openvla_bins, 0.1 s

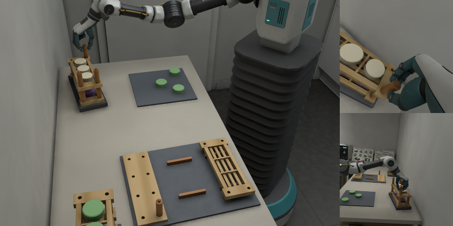R -385 -296 1599, -4 80 60, -92 20 -33, 17, tips 15 29 124, 23 61 125, 6 59 126, -10 43 56, -22 42 51. Base. Camera 912, 1 -79 -61

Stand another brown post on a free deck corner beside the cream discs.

128 125 125 128 128 128 139 128 119 128 128 138 128 128 138 127 128 126 129 129 126 130 128 128 128
